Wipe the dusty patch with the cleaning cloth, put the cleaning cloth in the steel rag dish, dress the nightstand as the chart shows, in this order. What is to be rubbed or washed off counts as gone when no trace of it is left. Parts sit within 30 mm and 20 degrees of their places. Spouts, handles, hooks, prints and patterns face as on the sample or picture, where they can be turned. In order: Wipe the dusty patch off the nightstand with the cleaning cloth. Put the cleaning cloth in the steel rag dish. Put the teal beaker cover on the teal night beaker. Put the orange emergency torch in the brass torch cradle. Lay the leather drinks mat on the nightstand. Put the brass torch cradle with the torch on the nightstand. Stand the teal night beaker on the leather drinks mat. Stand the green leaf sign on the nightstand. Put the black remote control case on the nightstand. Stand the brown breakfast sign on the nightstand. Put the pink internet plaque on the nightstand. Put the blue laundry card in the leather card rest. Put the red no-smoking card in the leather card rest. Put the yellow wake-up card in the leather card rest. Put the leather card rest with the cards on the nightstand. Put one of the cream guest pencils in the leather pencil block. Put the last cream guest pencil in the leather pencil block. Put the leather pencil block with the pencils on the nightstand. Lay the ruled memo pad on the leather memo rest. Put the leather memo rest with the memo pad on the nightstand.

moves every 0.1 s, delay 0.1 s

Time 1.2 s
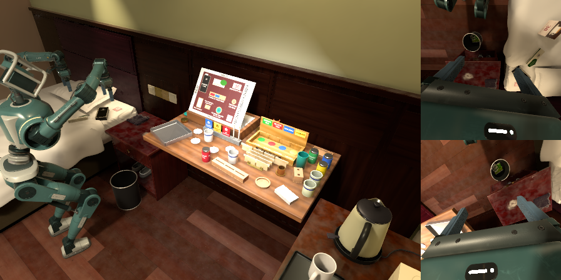C535 R339691637499600500437499577110e343649562 L259692672500600500437499578110e185645676

hold
L500500501500499500500
L501499504500497498500
L503498510501492496500
L505496518501487494500
L506495525501482491500e492511505
L506494533501476488500e489516507
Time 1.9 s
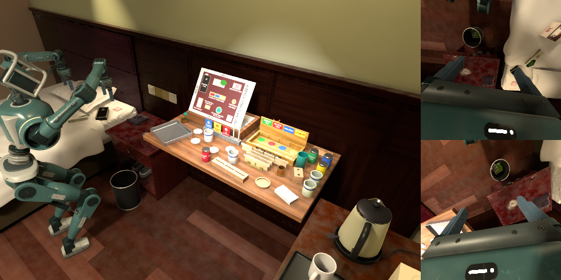C535 R339691637499600501437499577110e343649562 L261690678506600502427503568110e182647677

L505493541501471486500e487518506
L503492548500466485500e486520506
L499493555498462483500e485524507
L495495562497459481500e485526507
L489498568495455480500e485529507
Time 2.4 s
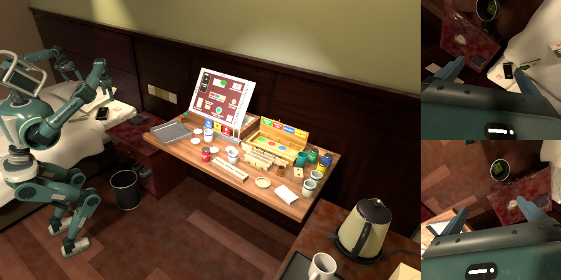C535 R339691637499600501437499577110e343649562 L262686706532594513405532508110e175659681

L483503572493453480500e486532507
L477509575491451479500e487536507
L471516576490449478500
L465524574489449478500
L461532571488449479500
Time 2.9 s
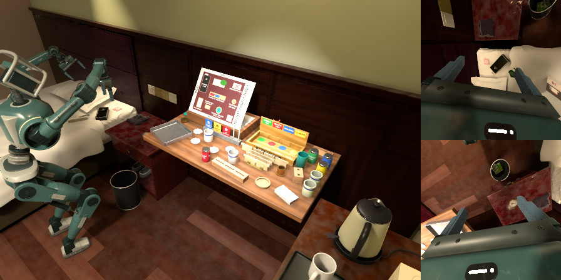C535 R339691637499600501437499577110e343649562 L251691741545583532446555436110e168678684

L458541567487450479500
L457548561488452480500
L458556553488454481500
L460560545488455483500e504540501
L464563536489459485500e506538500
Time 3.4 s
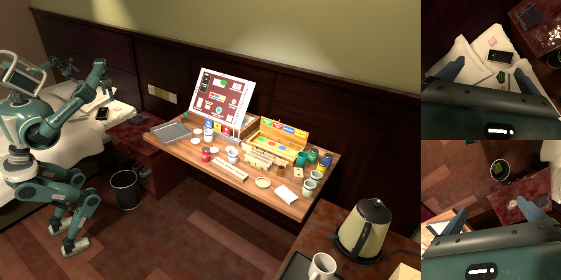C535 R339691637499600501437499577110e343649562 L227718775536577552543536417110e168699686

L469563528490462486500e508535500
L472563521491465488500e509533499
L477560515493469490500e510530499
L482556510494473491500e511527499
L486549506495477493500
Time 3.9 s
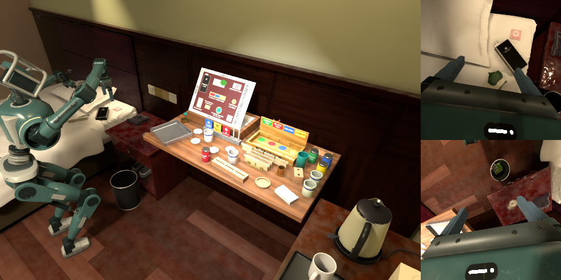C535 R339691637499600501436499577110e343649562 L214747785521580557586512451110e173716686

L490542503496481494500
L493535501497484496500
L495528500498488497500
L497519500498492498500
L499511499499495498500
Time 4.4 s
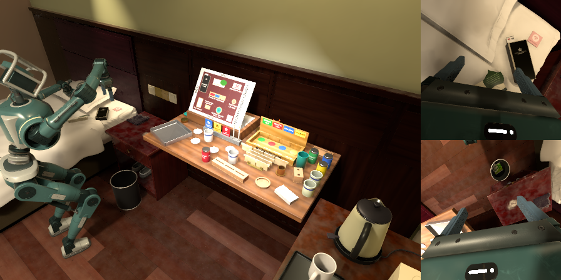C535 R339691637499600500437499577110e343649562 L210767787512582557598501478110e177723685

hold
hold
hold
hold
R501501501501502500500
R504502502502505501500
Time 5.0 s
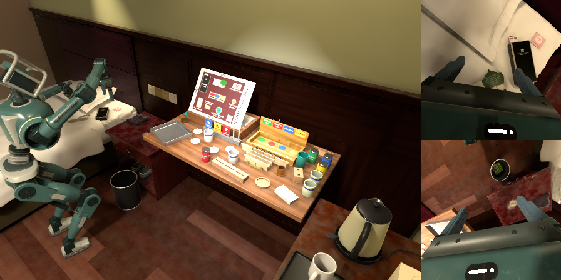C535 R339691637499600501437499578110e343649562 L209768787511582556598500481110e177723685

R508504504504509501500e508509498
R511506505505512502500e511514497
R515507506507516502500e513516495
R519508507508521503500e515520493
R523509508509525504500e516522491
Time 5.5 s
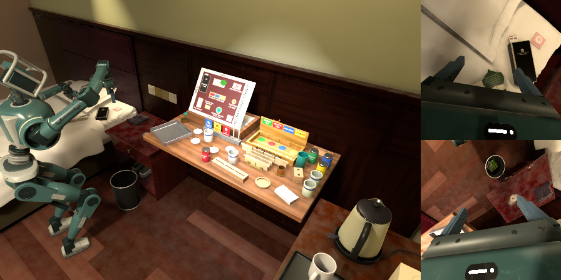C535 R346694640497599512459488591110e349656560 L209768787511582556598500481110e177723685

R528511508511529506500e518527489
R532512506512532507500e519530486
R538513504512536508500e518533484
R543513501513539509500e517534482
R548514497513542510500e515536479
